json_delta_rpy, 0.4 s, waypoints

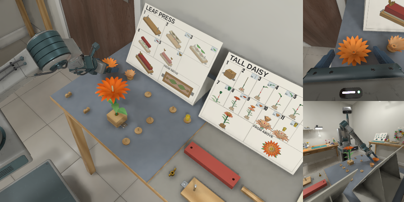R 667 95 837, 73 21 -65, 28 -96 0, 107. Camera 174 -798 1793, 41 47 -78, 76 -65 0

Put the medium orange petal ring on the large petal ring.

{"arm": {"position": {"x": -0.3, "y": 0.2, "z": 0.6}, "rotation": {"roll": 0.0, "pitch": -0.1, "yaw": 0.5}, "grip": 0.82}}
